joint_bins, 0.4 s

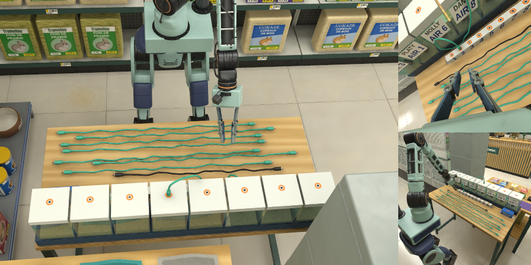R joints -50 27 -28 126 28 1 18, 526 173 941, 53 4 -85, -26 -94 -20, 24. Torso joints 374. Camera 1407 -89 2280, -56 10 -82, 9 99 6

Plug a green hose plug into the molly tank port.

159 132 147 103 150 176 143 45 128
